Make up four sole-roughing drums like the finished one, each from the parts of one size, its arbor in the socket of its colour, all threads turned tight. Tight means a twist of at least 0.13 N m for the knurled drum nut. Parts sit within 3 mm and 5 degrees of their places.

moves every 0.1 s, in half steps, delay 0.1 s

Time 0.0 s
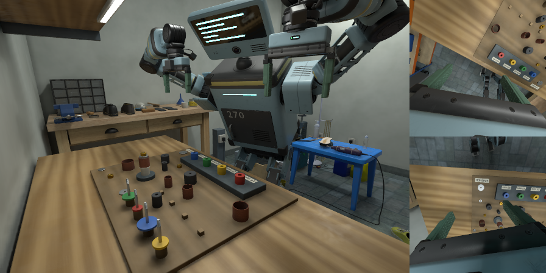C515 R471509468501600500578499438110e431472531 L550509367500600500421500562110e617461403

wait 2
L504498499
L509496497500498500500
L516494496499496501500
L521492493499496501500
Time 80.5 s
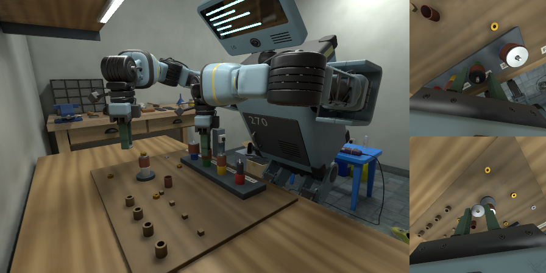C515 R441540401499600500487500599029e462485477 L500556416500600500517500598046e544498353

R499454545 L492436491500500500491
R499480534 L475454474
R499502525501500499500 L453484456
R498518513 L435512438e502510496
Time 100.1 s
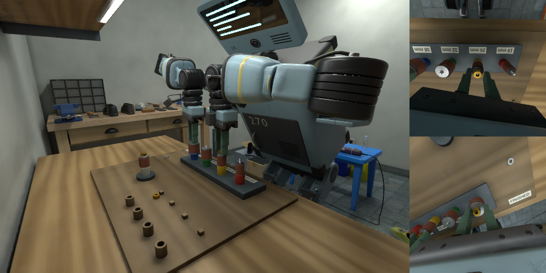C515 R488550433499600500445499584027e456481501 L511551400500600500557500418027e558502339

R501502501501390499500 L500502500500386500500
R499500499501388499500e494516503 L500500500500388500500e504486502
R501500499500388500500 L501500501500388500500
R501500499500390500500 L500500500500388500500
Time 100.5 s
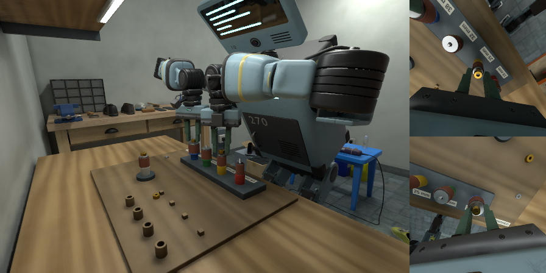C515 R488551433499600500404499527027e455485501 L511552400500600500597500477027e559501339

R500500500500390500500e496516501 L500500500500388500500
R500500500500390500500 L500500500500388500500e503484500
R501500499500388500500 L500500500500386500500
R501500499503390500500 L500500500500388500500
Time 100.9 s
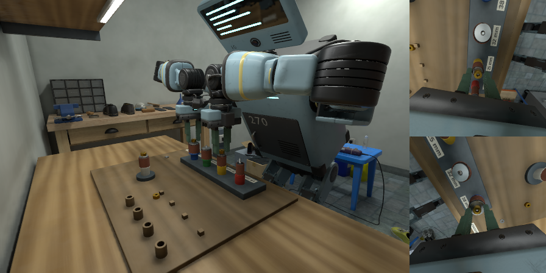C515 R488551433500600499420499440027e453489502 L511552400500600500576500565027e559498339

R500500500503390500500 L500500500500386500500e503488500
R500500500500390500500 L500498500500386500500
R500500500500388500500e497514503 L500500500500386500500e500482503
R500500500500390500500 L499500501500388500500
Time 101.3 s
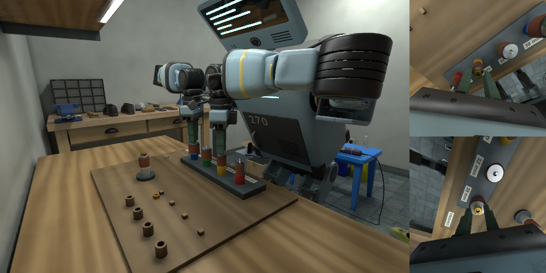C515 R488551433500600499479499402027e453492501 L511551400500600500513500599027e559496340

R500500500501390499500 L499500501500388500500
R500500500501388499500e497510497 L500500500500388500500e506484500
R500500500500388500500 L500500500500388500500
R500500500500388500500 L500498500500386500500
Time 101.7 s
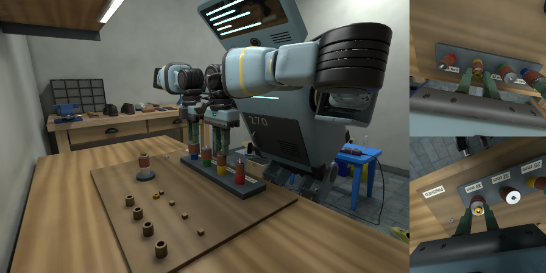C515 R488551433501600499565499424027e452495501 L511552400500600500429500570027e560492340

R501500501501388501500e499512496 L500500500500386500500e504482502
R501498499500390500500 L500500500500386500500
R501500499500390500500 L501500501500386500500
R500502500500396500500e499508496 L500500500500394500500e504480504
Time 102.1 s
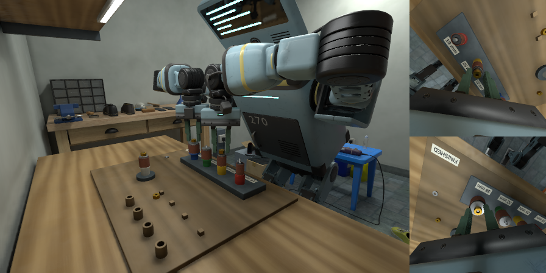C515 R488551433501600500600499495027e452499501 L511551400501600500400501494027e560488341

R500500500501432501500 L500500500499432501500
hold
hold
R499500499500500500483 L500500500501500501483
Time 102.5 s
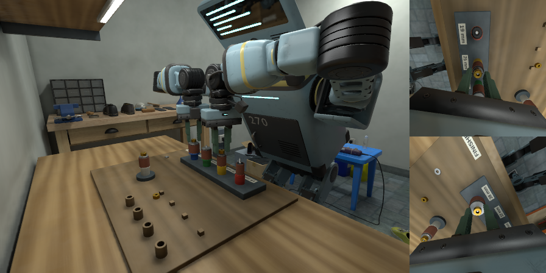C515 R488550433500600501597500525027e452499500 L511551400500600499407500464027e561486342

hold
R500500500
hold
R500500500500508500500 L499500499500508500500
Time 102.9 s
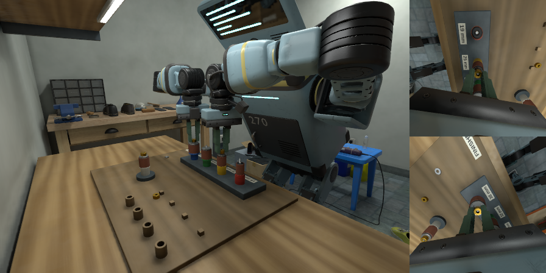C515 R488550433500600501597500525016e452499500 L511551400499600500407499464016e561486341

R500500500500546500500 L499500499499548499500
R500500500499586499500 L500500500499588499500
R500500500499608499500e501488504 L500500500500608500500e500514494
R500500500500612500500 L500500500500612500500
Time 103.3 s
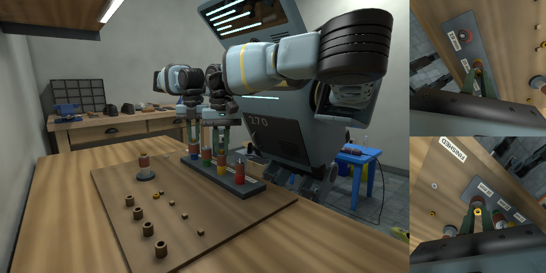C515 R488551433501600500596499473016e452498501 L511551400500600500401500517016e560489341

R500500500500612500500 L499500499500614500500
R499500501500610500500e503486503 L499500499500614500500
R499500501499610501500 L499500499500614500500e499512499
R497500500499612501500 L500500500500614500500
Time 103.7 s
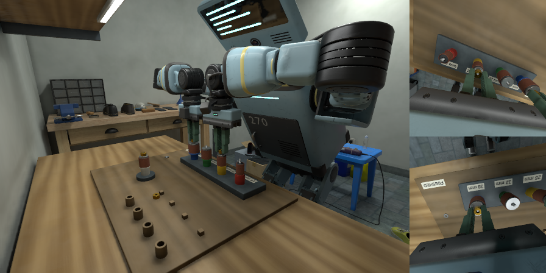C515 R489551433501600500546499411016e452495501 L512551400500600501447500585016e560493340

R497500500500610500500e503482503 L500500500499612501500
R497500500500610500500 L499500499499612501500
R499500501499612501500 L499500499500612500500
R499500501499604501500e503486503 L499500501499606499500
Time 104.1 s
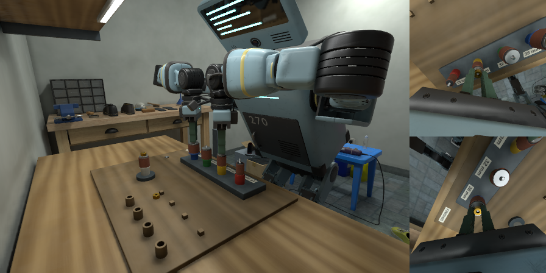C515 R489551433500600499466499406016e453492501 L512551400500600501527499596016e560496339

R497500500500564500500 L499500501497566500500
R497500500501524501500 L499500501500526500500
hold
R499500501500500500500
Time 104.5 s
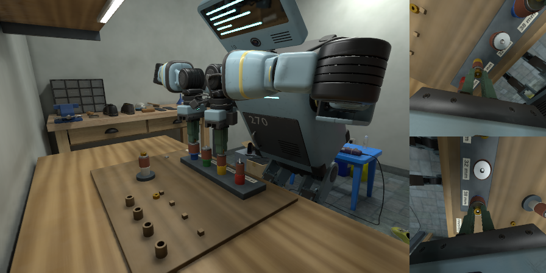C515 R488551433500600499441500419016e453490501 L511551400501600500554500584016e559498339

hold
hold
hold
R499500501500546500500 L500500500499546501500e500500500
